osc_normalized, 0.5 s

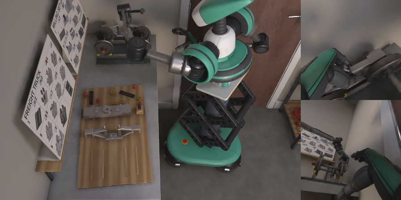R 364 -97 47, 70 69 -15, 29 -9 95, 96, tips 15 -12 123, 21 106 124, 4 106 125, -13 107 122, -28 104 102. L 631 34 117, 1 4 -100, -60 80 3, 9, tips 15 -29 124, 15 -62 125, 6 -45 63, -10 -43 56, -22 -42 50. Base. Camera -365 1139 1299, 37 -48 -79, -80 -60 -1

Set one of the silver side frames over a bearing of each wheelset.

[0.000, 0.000, 0.000, 0.000, 0.000, 0.000, -1.00, 0.000, 0.000, 0.000, 0.000, 0.000, 0.000, 0.000, 0.000, 0.000, 0.000, 0.000, 0.000, 0.000, 0.000, 0.000, -0.028, 0.026, -0.056, 0.000, 0.000, 0.000, 1.00, 0.000, 0.000, 0.000, 0.000, 0.000, 0.000, 0.000, 0.000, 0.000, 0.000, 0.000, 0.000, 0.000, 0.000, 0.000, 0.000, 0.000, 0.000]
